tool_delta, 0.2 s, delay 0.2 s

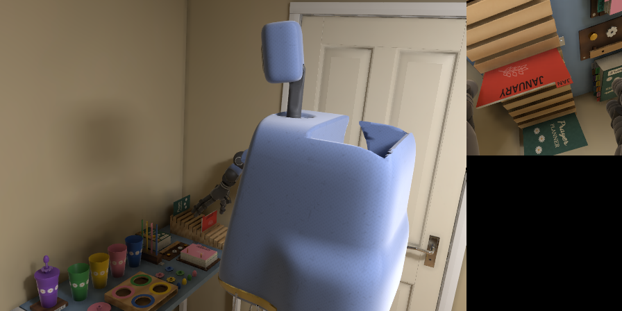R -80 865 2033, -42 88 20, -74 -21 -64, 152, tips 0 -95 175, 15 94 176, -15 93 176. Base. Camera 1034, 2 26 97, 100 -6 0

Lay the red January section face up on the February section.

R480473510498476466499t500500500i500500500m500500500 B500500500
